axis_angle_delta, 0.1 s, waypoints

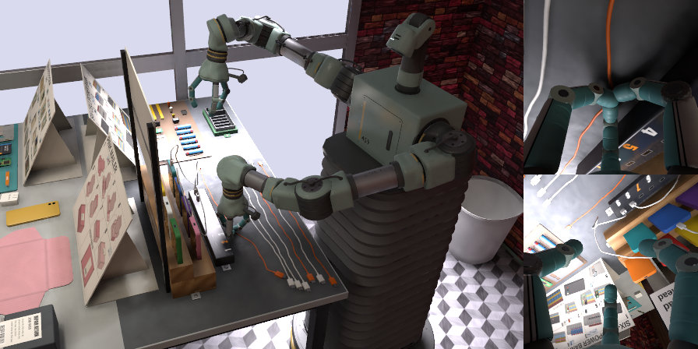R 443 -398 308, 23 7 -97, 93 26 24, 72, tips 0 -44 146, 38 22 147, -38 22 147. L 482 -157 1, 0 0 -100, 63 77 0, 1, tips 0 12 131, -1 1 129, -10 -6 130. Base. Camera 1034 944 1116, -41 -70 -59, -87 49 3

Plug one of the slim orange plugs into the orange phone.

right position: 0.0 0.0 0.0; rotation: 0.02 -0.38 -0.92 0.8; gripper: 5.0; thumb: 0.0 1.2 0.0; index: -1.0 -0.6 0.0; middle: 1.1 -0.6 0.0
left position: -0.5 0.9 2.3; rotation: 0.24 -0.97 0.08 0.9; gripper: 0.0; thumb: 0.0 -0.5 -0.3; index: -0.6 0.4 -0.4; middle: 0.7 0.4 -0.4
base: 0.0 0.0 0.0
